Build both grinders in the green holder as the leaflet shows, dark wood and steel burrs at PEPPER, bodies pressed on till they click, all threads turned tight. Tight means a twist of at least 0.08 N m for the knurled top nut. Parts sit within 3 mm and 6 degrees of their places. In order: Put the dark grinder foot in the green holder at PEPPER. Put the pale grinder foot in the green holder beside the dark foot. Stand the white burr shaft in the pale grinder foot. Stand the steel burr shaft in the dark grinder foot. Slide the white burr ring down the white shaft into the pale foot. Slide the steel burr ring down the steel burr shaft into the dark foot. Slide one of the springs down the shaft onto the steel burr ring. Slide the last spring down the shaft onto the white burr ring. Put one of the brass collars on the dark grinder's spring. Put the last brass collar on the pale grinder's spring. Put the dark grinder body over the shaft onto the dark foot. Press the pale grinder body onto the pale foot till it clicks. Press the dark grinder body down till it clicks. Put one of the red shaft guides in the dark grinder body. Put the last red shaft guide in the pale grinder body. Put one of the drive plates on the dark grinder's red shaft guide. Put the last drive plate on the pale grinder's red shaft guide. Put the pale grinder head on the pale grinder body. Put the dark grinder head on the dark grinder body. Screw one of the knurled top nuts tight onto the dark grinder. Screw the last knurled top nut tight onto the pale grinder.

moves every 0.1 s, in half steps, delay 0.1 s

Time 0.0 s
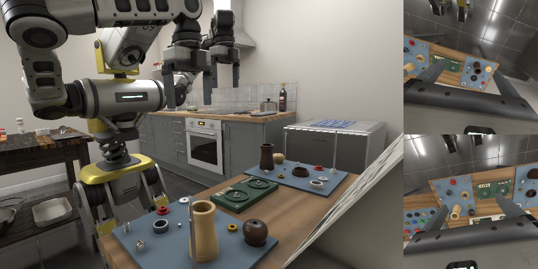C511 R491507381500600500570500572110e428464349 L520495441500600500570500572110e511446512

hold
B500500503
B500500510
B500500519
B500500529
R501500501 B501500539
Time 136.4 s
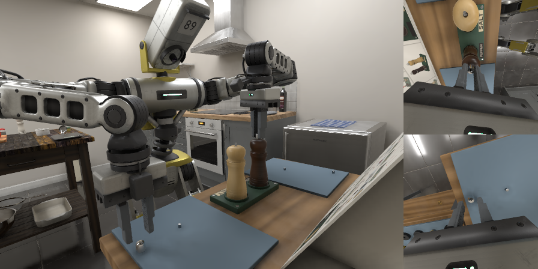C511 R467562335500600500575500566030e397495349 L537532394500600501480499598015e576486454

L500500500500610500500
L500500500500608500500
L500500500499608501500
L500500500499610501500e501504501
L500502500500610500500
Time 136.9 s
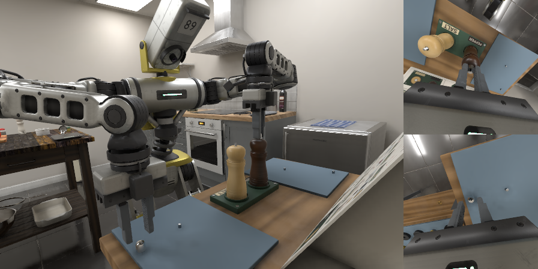C511 R467562335500600500575500566030e397495349 L537532395500600500574500567015e576488454

L499502499500610500500
L500502500499610501500
L500502500499610501500
L500502500500602500510
L499502499500564500509
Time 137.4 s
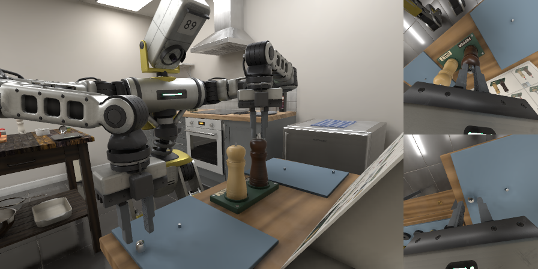C511 R467562335500600500575500566030e397495349 L537532394500600500596500473017e576491453

hold
hold
hold
hold
L501498501500456500500
L501498501500410500500e499488501
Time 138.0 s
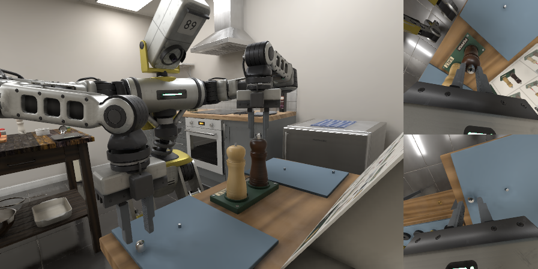C511 R467562335500600500575500566030e397495349 L537532394500600500597500476024e576491453

L500500500501394499500
L500500500500394500500
L500500500500392500500
L500500500500392500500e500484506
L500500500500394500500
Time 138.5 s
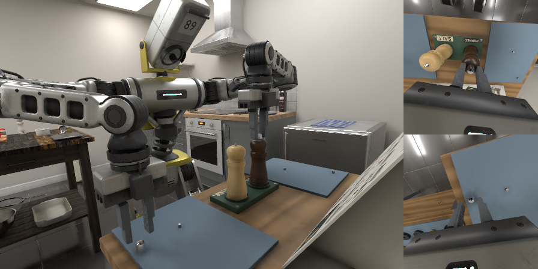C511 R467562335500600500575500566030e397495349 L537532394500600500572500569024e576488454

L500498500500394500500
L500500500500392500500
L500500500500392500500
L499500501501394501500
L500500500500394500500e497482503
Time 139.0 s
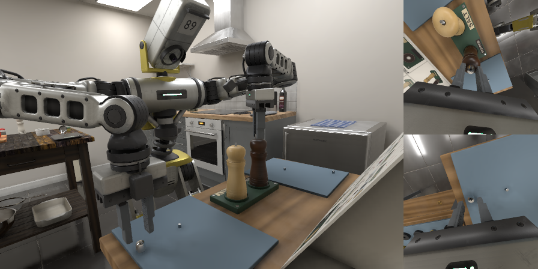C511 R467562335500600500575500566030e397495349 L537532395499600500480500598024e576486454

L500500500501392499500
L500498500501392499500
L500500500500394500500
L500500500500394500500
L501500501500392500500
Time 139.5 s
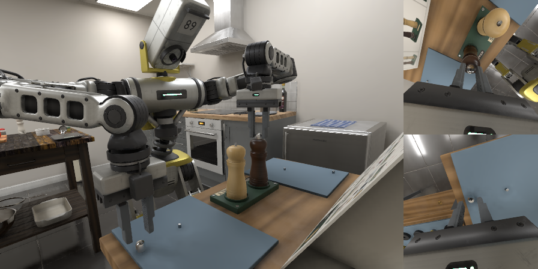C511 R467562335500600500575500566030e397495349 L537532395500600500410500544024e576482455

L500500500500392500500e496484502
L500500500500394500500
L500498500501400499500
L500498500501438499500
L500500500500478500500
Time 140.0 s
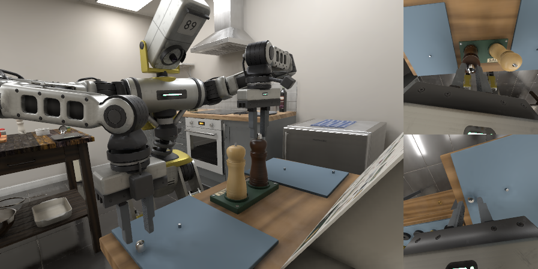C511 R467562335500600500575500566030e397495349 L537531395500600501412500453024e575479456

hold
L500500500500500500485
hold
hold
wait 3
L500500500500546500500
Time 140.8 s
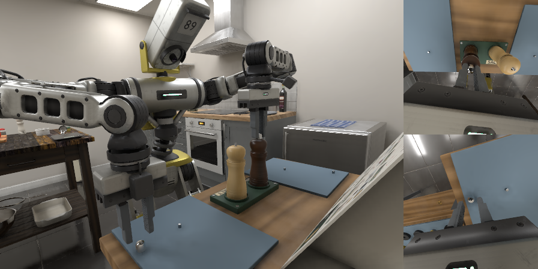C511 R467562335500600500575500566030e397495349 L537531395500600501414500449015e575479456

L500500500499590501500
L500500500499606501500e503510500
L500500500499608501500
L499502501500608500500
L499502501500606500500
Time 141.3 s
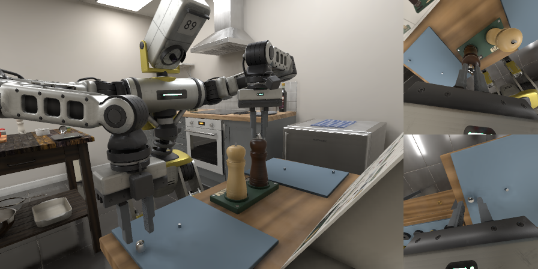C511 R467562335500600500575500566030e397495349 L537531395500600500405500530015e576482455

L500502500501608501500
L500502500501608501500e501508499
L500502500500608503500
L499502501499608501500
L500502500500606500500
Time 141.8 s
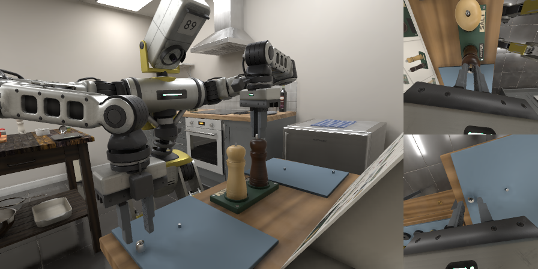C511 R467562335500600500575500566030e397495349 L537531395500600500475500597015e576485455

L500502500500606500500
L500502500501608501500
L500502500500608500500e500506497
L500502500500608500500
L500502500500608500500
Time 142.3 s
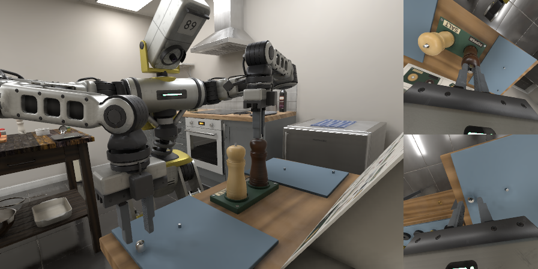C511 R467562335500600500575500566030e397495349 L537531395500600500569500572015e576488454

L500502500499608501500
L500502500499608501500
L500502500500608500500
L500502500500600500500e498504496
L500500500500564500500
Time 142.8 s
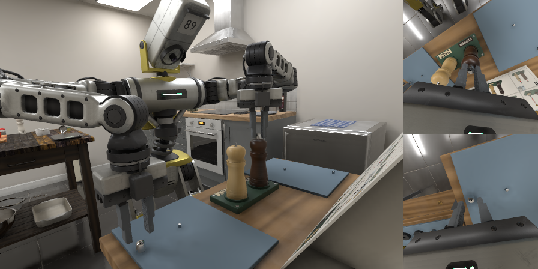C511 R467562335500600500575500566030e397495349 L537532395500600500598500480016e576491453

hold
hold
hold
L500500500500500500510
L500500500500500500509
